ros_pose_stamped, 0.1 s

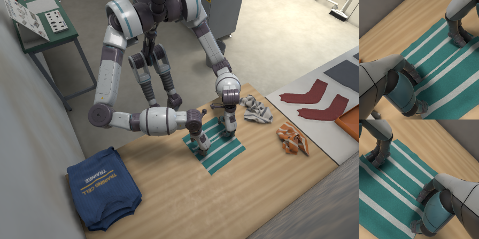R 662 -132 838, -36 -6 -93, 92 15 -37, 50, tips 21 23 153, 30 93 155, 6 93 155. L 657 64 838, -36 4 -93, -92 10 37, 50, tips 21 -23 154, 30 -93 155, 6 -93 154. Base. Camera 1095 -546 1971, -46 31 -83, 57 82 0
right_pose: {position: {x: 0.6620, y: -0.1324, z: 0.8383}, orientation: {x: -0.635, y: -0.749, z: 0.143, w: 0.120}}
right_gripper: {position: 0.0500}
right_thumb: {thumb_x: 0.0214, thumb_y: 0.0228, thumb_z: 0.1531}
right_index: {index_x: 0.0300, index_y: 0.0932, index_z: 0.1550}
right_middle: {middle_x: 0.0059, middle_y: 0.0932, middle_z: 0.1546}
left_pose: {position: {x: 0.6565, y: 0.0640, z: 0.8380}, orientation: {x: 0.655, y: -0.732, z: -0.140, w: 0.123}}
left_gripper: {position: 0.0501}
left_thumb: {thumb_x: 0.0214, thumb_y: -0.0227, thumb_z: 0.1537}
left_index: {index_x: 0.0303, index_y: -0.0933, index_z: 0.1548}
left_middle: {middle_x: 0.0056, middle_y: -0.0931, middle_z: 0.1541}
base: {forward: 0.0000, left: 0.0000, turn_left: 0.000}

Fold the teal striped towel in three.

right_pose: {position: {x: 0.6671, y: -0.1331, z: 0.8375}, orientation: {x: -0.639, y: -0.754, z: 0.114, w: 0.097}}
right_thumb: {thumb_x: 0.0213, thumb_y: 0.0229, thumb_z: 0.1531}
right_index: {index_x: 0.0300, index_y: 0.0938, index_z: 0.1549}
right_middle: {middle_x: 0.0062, middle_y: 0.0934, middle_z: 0.1545}
left_pose: {position: {x: 0.6622, y: 0.0652, z: 0.8386}, orientation: {x: 0.660, y: -0.737, z: -0.111, w: 0.099}}
left_gripper: {position: 0.0505}
left_thumb: {thumb_x: 0.0215, thumb_y: -0.0228, thumb_z: 0.1537}
left_index: {index_x: 0.0304, index_y: -0.0936, index_z: 0.1545}
left_middle: {middle_x: 0.0056, middle_y: -0.0931, middle_z: 0.1545}
